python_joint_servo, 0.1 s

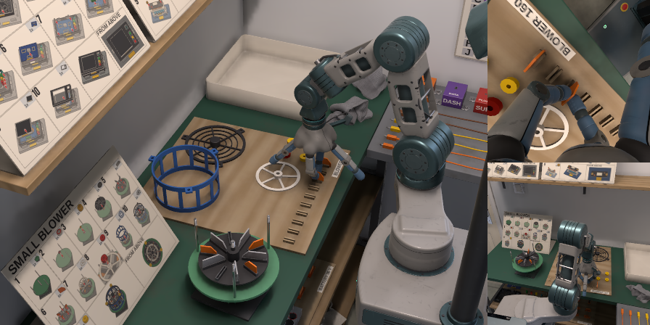R joints 75 -63 11 129 4 43 -104, 372 -235 895, -7 -3 -100, 0 100 -3, 0, tips 0 -8 157, 119 0 143, 0 10 157, -120 0 141. Torso joints 590. Base. Camera -26 1258 2218, 29 -71 -64, -93 -36 -2
arm.servo_j([1.315, -1.107, 0.190, 2.258, 0.062, 0.754, -1.817])
arm.gripper.move(0.000)
arm.move_thumb(0.000, -0.008, 0.157)
arm.move_index(0.119, 0.000, 0.143)
arm.move_middle(0.000, 0.010, 0.157)
arm.move_ring(-0.120, 0.000, 0.141)
torso.move(0.590)
base.move(0.000, 0.000, 0.000)

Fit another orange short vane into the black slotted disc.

arm.servo_j([1.293, -1.121, 0.095, 2.248, 0.052, 0.852, -1.778])
arm.move_thumb(0.000, -0.004, 0.156)
arm.move_index(0.116, 0.000, 0.145)
arm.move_middle(0.000, 0.005, 0.155)
arm.move_ring(-0.118, 0.000, 0.143)
